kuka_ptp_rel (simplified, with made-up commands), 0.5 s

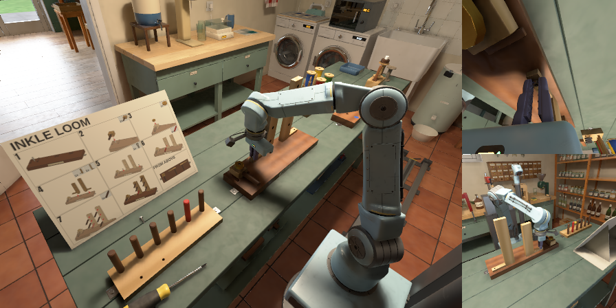R joints 34 23 54 98 -46 84 103, 515 37 53, -2 -4 -100, 98 -21 -1, 9. Torso joints 274. Camera 140 576 601, 51 -57 -65, -72 -70 5

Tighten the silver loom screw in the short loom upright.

PTP_REL {A1 -6.50, A2 -3.12, A3 -10.67, A4 0.49, A5 5.89, A6 -2.22, A7 48.80}
GRIP(0.0)
